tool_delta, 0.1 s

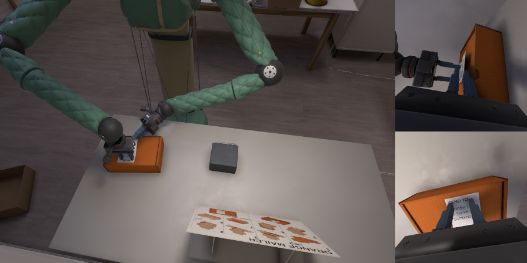R -335 869 467, 0 100 -1, -100 0 3, 36. L -312 864 562, -66 14 -74, 9 99 10, 10. Base. Camera 959, -2 82 57, 100 3 0

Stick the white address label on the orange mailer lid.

R500501504500500500501 L500500500500500500500 B500500500
